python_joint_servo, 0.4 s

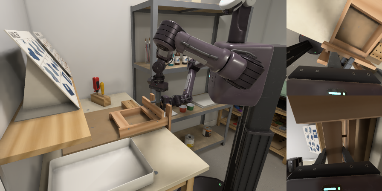R joints 51 61 -121 109 59 5 145, 460 -131 111, 78 62 1, 1 0 -100, 50. L joints 116 1 -111 97 -66 23 65, 413 -58 186, 0 0 -100, 86 -52 0, 0. Torso joints 740. Base. Camera 294 861 574, 21 -91 -36, -97 -22 -1
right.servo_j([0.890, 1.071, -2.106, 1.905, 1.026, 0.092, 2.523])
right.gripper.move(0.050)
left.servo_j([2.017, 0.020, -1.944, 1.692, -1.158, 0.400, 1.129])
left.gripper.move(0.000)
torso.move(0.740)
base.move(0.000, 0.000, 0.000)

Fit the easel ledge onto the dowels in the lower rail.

right.servo_j([0.892, 1.077, -2.106, 1.917, 1.020, 0.089, 2.518])
right.gripper.move(0.065)
left.servo_j([2.018, 0.021, -1.942, 1.694, -1.159, 0.399, 1.131])
base.move(0.000, 0.000, 0.001)
